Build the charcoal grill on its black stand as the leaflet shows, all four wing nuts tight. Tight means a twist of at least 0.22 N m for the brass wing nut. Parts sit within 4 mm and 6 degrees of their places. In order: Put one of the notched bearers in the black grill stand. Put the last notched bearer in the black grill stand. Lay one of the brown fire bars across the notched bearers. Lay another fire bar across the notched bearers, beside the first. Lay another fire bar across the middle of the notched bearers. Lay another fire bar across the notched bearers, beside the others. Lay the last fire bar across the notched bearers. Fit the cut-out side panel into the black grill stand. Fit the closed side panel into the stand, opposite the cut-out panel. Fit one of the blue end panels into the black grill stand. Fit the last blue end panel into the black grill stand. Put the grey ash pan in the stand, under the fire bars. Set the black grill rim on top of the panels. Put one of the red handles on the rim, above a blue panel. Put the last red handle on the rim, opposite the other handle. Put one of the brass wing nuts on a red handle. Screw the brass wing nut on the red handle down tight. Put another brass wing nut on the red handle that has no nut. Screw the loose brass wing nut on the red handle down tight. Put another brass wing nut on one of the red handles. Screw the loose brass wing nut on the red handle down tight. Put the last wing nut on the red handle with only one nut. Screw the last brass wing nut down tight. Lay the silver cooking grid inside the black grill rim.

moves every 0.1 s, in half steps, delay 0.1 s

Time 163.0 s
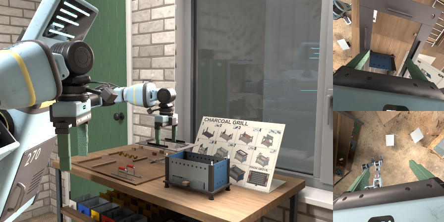C506 R448546422500600499496499400110e400516367 L500576618499600501563500578102e425523646

L555496405
L555494407500500498500
L555496409500498498500
L546498422
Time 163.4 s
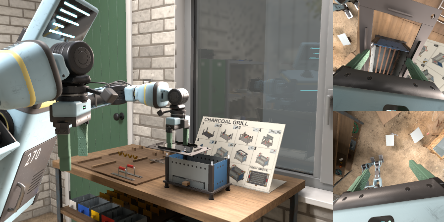C506 R448546422500600499496499400110e400516367 L512577598499600501562500578102e441520634

L535498440
L520498465
hold
L500496500
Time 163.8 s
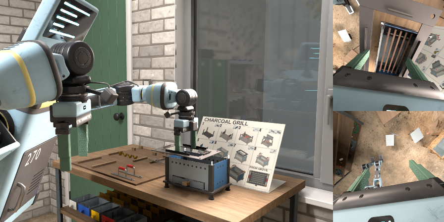C506 R448546422500600499496499400110e400516367 L518577587500600500562500579102e450520624

Le496492502
hold
hold
hold
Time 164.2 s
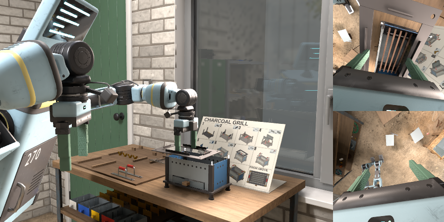C506 R448546422500600499496500400110e400516367 L518577587500600500562500579102e450519624

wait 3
L526498501
L550500502500500502500
L556500501
L546500500
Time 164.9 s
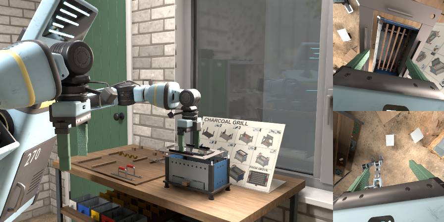C506 R447546422500600499496499400110e400516367 L523577587499600500562500579102e453520619

L526500501
L508502500
L500504502
L500506500
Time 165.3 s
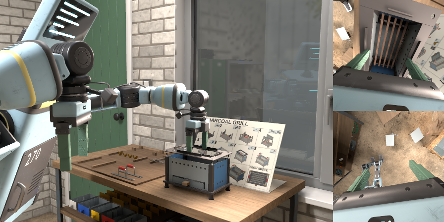C506 R448546422500600499496499400110e400516367 L530578587499600500562501579102e457522613

L500512500
L500516498
L500514500
L500510500
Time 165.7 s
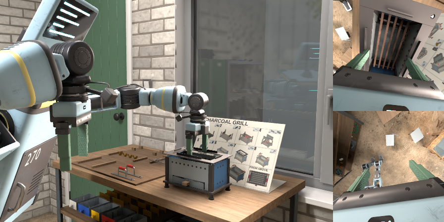C506 R448546422500600499496499400110e400516367 L530582587499600500562501579102e457523613

L500504500
hold
L498498500
hold
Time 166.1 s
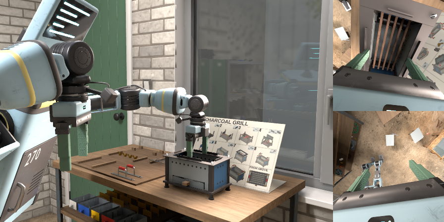C506 R448546422500600499496499400110e400516367 L530583587499600500562501579102e457524613

hold
hold
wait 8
L500496500500502500490
L500496500500502500490
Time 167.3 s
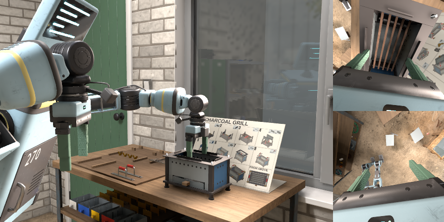C506 R448546422500600499496499400110e400516367 L530583587499600500562501579102e457524614

L500498502502500500460
L500502500502500500460
L500502500500500500460
L500502500500500500470
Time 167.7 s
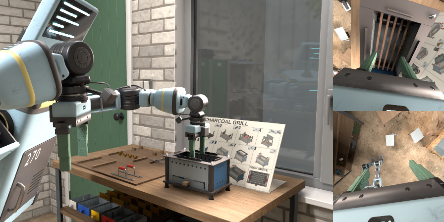C506 R448546422500600500496500400110e400516367 L530583587499600500562500578056e457524614

hold
hold
L498484500e498484500
L496458502
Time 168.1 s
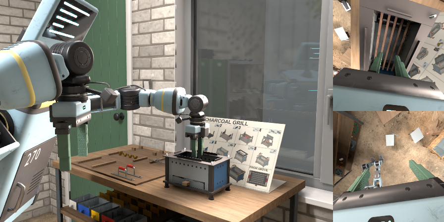C506 R448546422500600500496500400110e400516367 L530583587499600500562500578034e457524614

L477452515
L442472537
L419490554498502502500
L411502560
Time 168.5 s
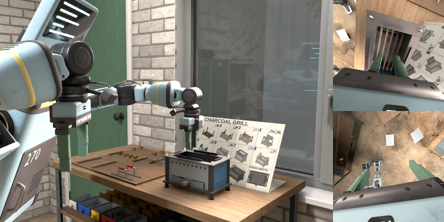C506 R448546421500600500496500400110e400516367 L522575592500600500562500578034e452520620

L409508560500502502500e420504582
L409512558500504500500e418506574
L409516558e415514568
L411518560
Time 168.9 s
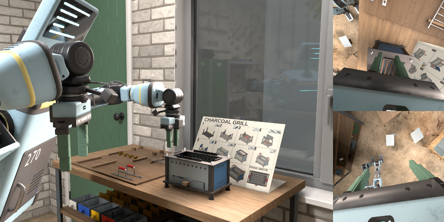C506 R448546422500600500496500400110e400517367 L502577605500600500564500577034e435521638

L411524558500502502500
L413524556500504502500
L413526556
L413528558498502502500
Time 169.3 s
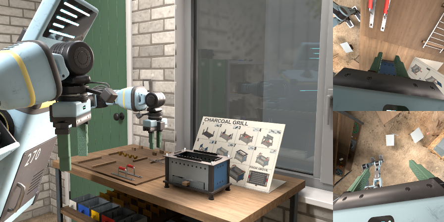C506 R448546422500600500496500400110e400516367 L483582618500600500565500576034e416526650

L413528556
L413528556500502500500
L413528556500504500500
L413528556e398534501
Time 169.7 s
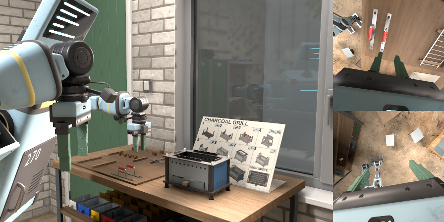C506 R448546422500600500496500400110e400516367 L464588631500600500567500575034e394533656

L415528556500502500500e398534495
L417528556500502500500e403534487
L428524548500502500500e419528484
L444518535
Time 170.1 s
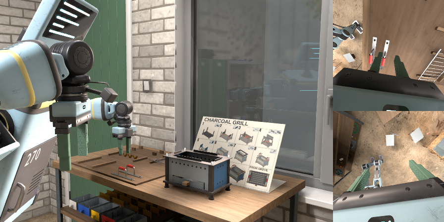C506 R448546422500600500496500400110e400516367 L446593643500600500568500574034e372541655

L465512522
hold
L498500502
hold
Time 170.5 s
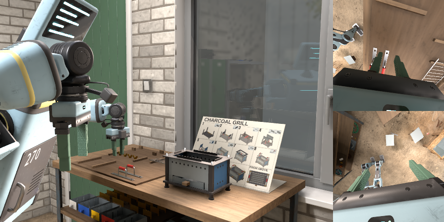C506 R448546422500600500496500400110e400516367 L440595647500600500568500573034e362543652

hold
B503498500
B512491501
B523483502
B532477503
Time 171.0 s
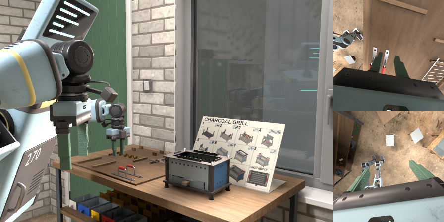C506 R449545421501600499497499400110e402516366 L441595646500600500568500573034e364543651

B534475503
B530478503
B520485502
B508494501
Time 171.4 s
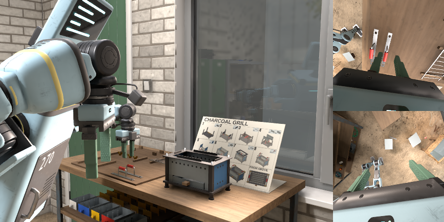C506 R464546410500600500497500400110e416516356 L454595635500600500567500574034e376543640

hold
hold
hold
hold
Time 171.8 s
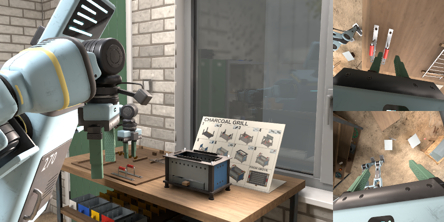C506 R465546409500600499498499400110e418516354 L455595635500600500567500574034e378543639

hold
L500500500500502500500
hold
hold
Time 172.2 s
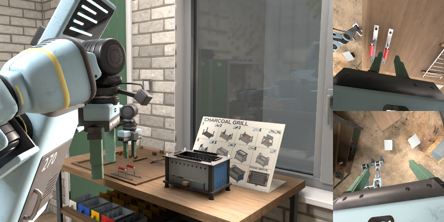C506 R466546409500600500498500400110e418516354 L455595634500600500568500574034e378543639

hold
L504514490
L507528482
L505538484
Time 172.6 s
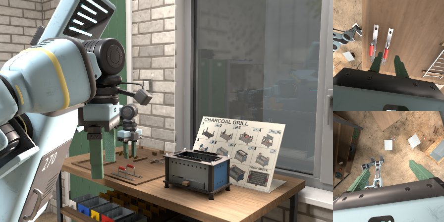C506 R466546409500600500498500400110e418516354 L456596634500600500568500574034e378543639

L502542490
L500540496
L500530498
L500516500
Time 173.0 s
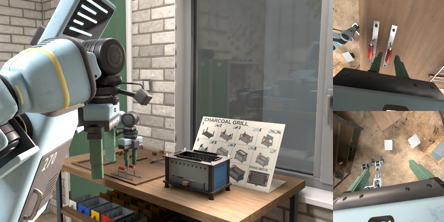C506 R466546409500600500498500400110e418516354 L456605631500600500568500573034e380542640

hold
hold
hold
L500500500500500500466
hold
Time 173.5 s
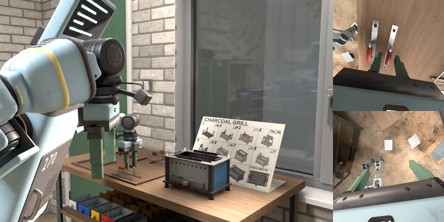C506 R466546409500600500498500400110e418516354 L456607631500600500568500573034e380542640

hold
hold
hold
hold
L502486500e500510498
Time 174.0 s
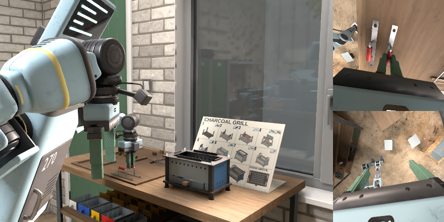C506 R466546409500600500498500400110e418516354 L456607631500600500568500573012e380542640

L504460498
L516438491500506500500
L535426478500518500500
L554422467500526500500
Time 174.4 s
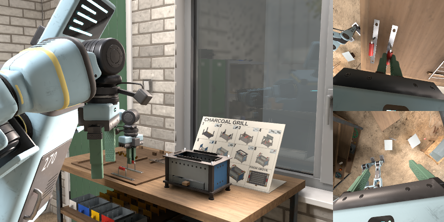C506 R465546409500600499498499400110e418516354 L458600630500600500569500572012e381542640

L564426461500530502500
L568430459500530502500
L568432457500532500500
L570436455500532498500
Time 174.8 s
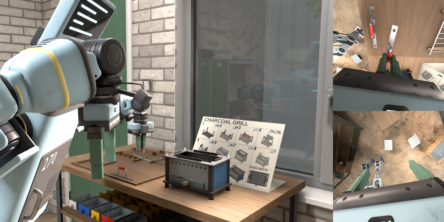C506 R466546409500600499498499400110e418516354 L471583622499600500583501556012e397537643

L574442454500534498500
L576456454500536500500
L576472452500536500500
L576484452500534500500e585466478
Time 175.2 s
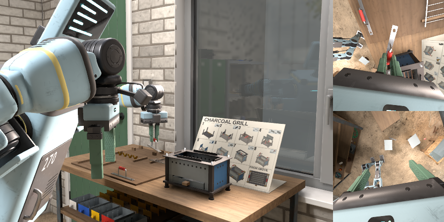C506 R465546409500600499498499400110e418516354 L487571612500600500594500533012e416530641

L576492452500534498500e581466474
L578496454500536498500
L576500452500536500500
L576498452500536498500
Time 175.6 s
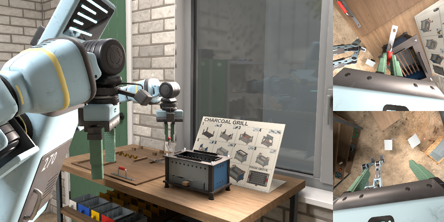C506 R465546409500600499498499400110e418516354 L503569601499600500600501507012e434523635

L578500452500536498500
L578500452500536498500
L576500452502536500500e571484441
L576498452502536498500e565486439
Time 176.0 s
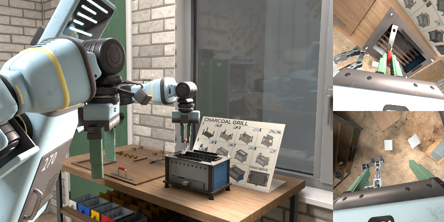C506 R466546409500600499498499400110e418516354 L520569591499600499598500479012e451520625

L578496452500536498500e565494433
L576500452500536500500e566498425
L578498452500534500500e562498417
L568500457500530498500
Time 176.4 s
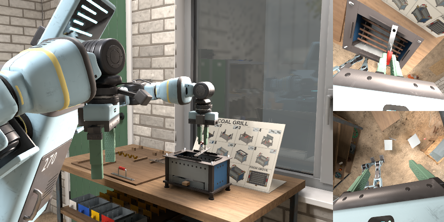C506 R466546409500600499498499400110e418516354 L537569580499600499589501454012e466518610

L552504469500524498500
L533504482502516498500
hold
hold
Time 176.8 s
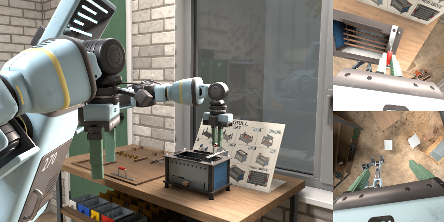C506 R466546409500600499498499400110e418516354 L548570572499600500579500438012e475519596

hold
L500498500
L506502494498500500500
L515508483
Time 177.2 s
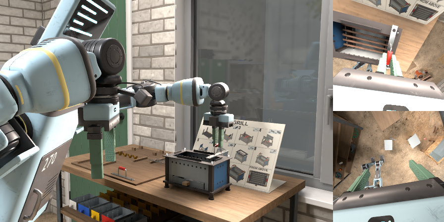C506 R466546409500600499498499400110e418516354 L549570572500600500578500438012e475519596

L515512481
L509510488
L502508498
L498508502
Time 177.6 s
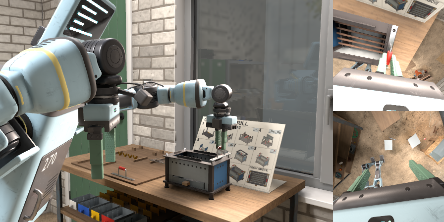C506 R466546409500600500498500400110e418516354 L551572569500600499578500438012e477521592

L498510502
L500514500
L500516498
L500514500
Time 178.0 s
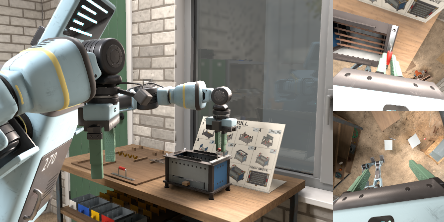C506 R466546409500600500498500400110e418516354 L551575570500600499578500438012e477522593

L500508500
hold
hold
L500508500500500502522
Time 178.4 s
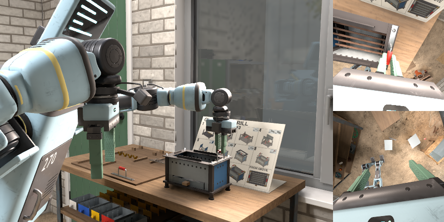C506 R465546409500600500498500400110e418516354 L551576569500600499578499438012e477523593

hold
hold
hold
L500482500
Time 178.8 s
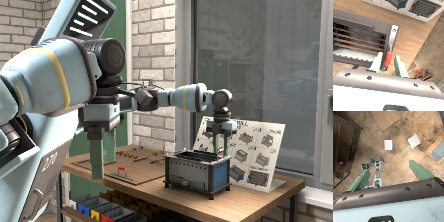C506 R466546409500600500498500400110e418516354 L551577569499600499578500438034e477523593

L500456502500498500500
L479448511500490500500e481468525
L444468529500478500500e458472572
L418492546500468500500
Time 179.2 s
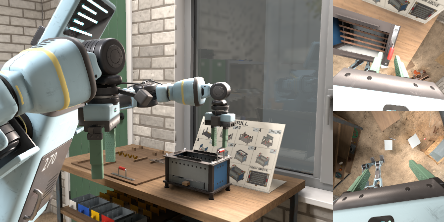C506 R466546409500600500498500400110e418516354 L548569571500600499581500442034e476519594

L405510551500462500500
L405516549500462500500
L406520547498462502500
L404520547498460502500e422510574
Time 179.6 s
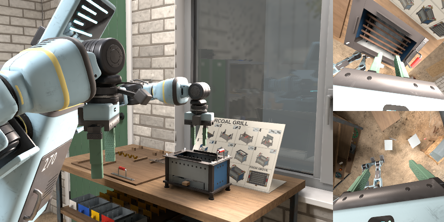C506 R466546409500600500498500400110e418517354 L529570582501600500594499466034e462519615

L403520549500460502500e417510568
L403520549500462502500
L403522549500462502500
L406520547500462500500
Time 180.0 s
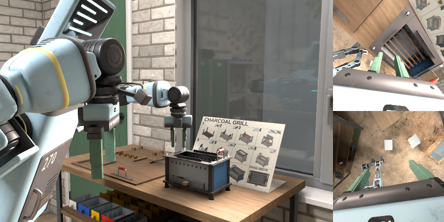C506 R465546409500600500498500400110e418516354 L508574592500600500600500494034e444522630

L406522547500462500500
L406524547498462502500
L405528549500462502500
L407532549500462502500
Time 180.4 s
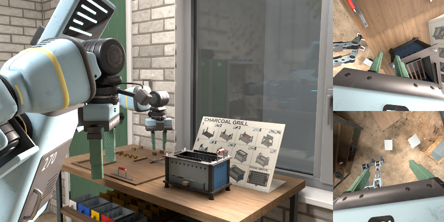C506 R465546409500600500498500400110e418516354 L488579603501600499597499523034e422529640

L408534547500462502500
L408534547500462502500e386540500
L406536547500462500500e386542492
L408536545500462500500e385538484
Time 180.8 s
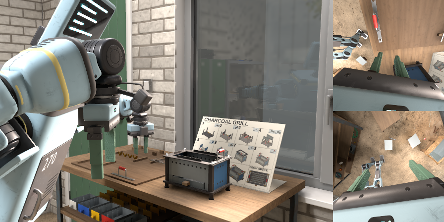C506 R466546409500600500498500400110e418516354 L467586614500600500587500550034e399536643

L408536547500462502500e389532474
L420532542500466502500
L438524531500474502500
L461514520500484502500
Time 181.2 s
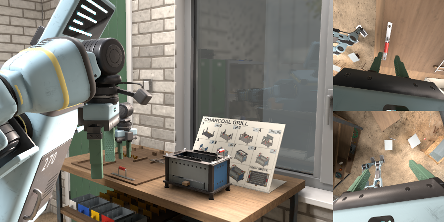C506 R465546409500600500498500400110e418516354 L449594623500600500570500571034e375544638

L486506509500494500500
hold
hold
hold
L506514490
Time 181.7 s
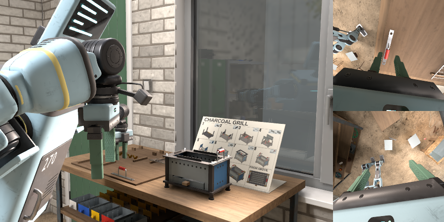C506 R466546409500600500498500400110e418516354 L445595625500600500567500574034e369544635

L513528485500502500500e516500509
L511540487e516502507
L506544492e510500504
L502540496e506500504
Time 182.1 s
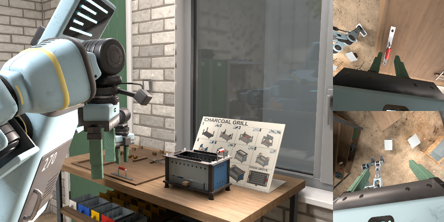C506 R466546409500600500498500400110e418517354 L447600623500600500568500574034e371544636

L500530498e504500502
L500518500e502500502
Le500500502
hold
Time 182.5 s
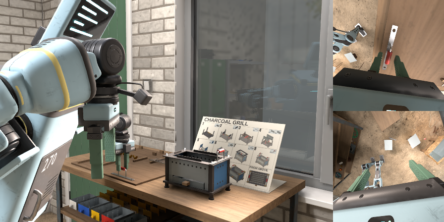C506 R466546409500600499498499400110e419517354 L448607622500600500568500574034e372544637

hold
L500500500500500500466
hold
hold
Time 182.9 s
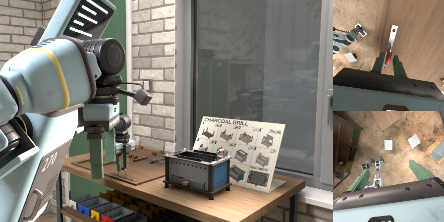C506 R466546409500600499498500400110e418517354 L448607622500600500568500574020e372544637

hold
L500494500
L502470500500502500500
L510446496500508500500e508502502
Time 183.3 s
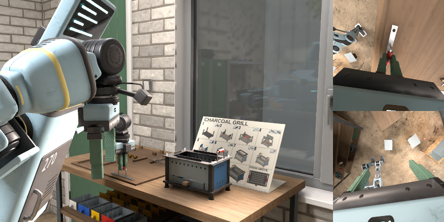C506 R466546409500600499498499400110e418517354 L448606622500600500568500573012e372544637

L539432490500528500500e545498514
L569432481500552500500
L587438478500566502500
L591444476500568500500
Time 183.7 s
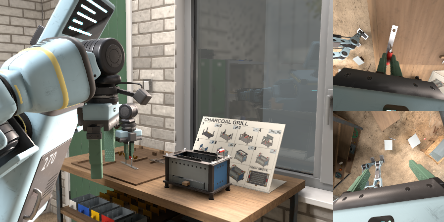C506 R465546409500600499498499400110e418516354 L458592619500600500585500552012e381542640

L593444475500570498500
L593444475500570498500
L593444475500570500500
L595446475500570500500
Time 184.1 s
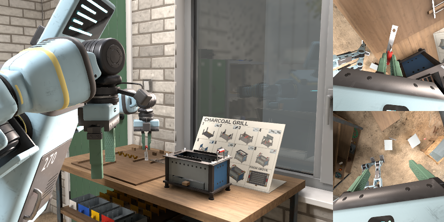C506 R465546409500600499498499400110e418516354 L478580614500600499600500502012e404534643

L597452473500572498500
L595462473500572498500e595462477
L579482478500562498500
L559496485500546498500
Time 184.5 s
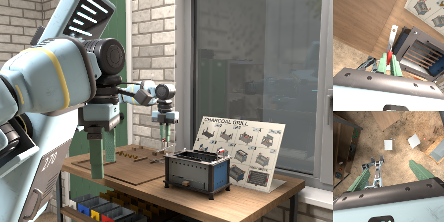C506 R466546409500600499498499400110e418516354 L499571608499600499587500451012e426526639

L530504493500524500500
L510502498500508500500
hold
hold
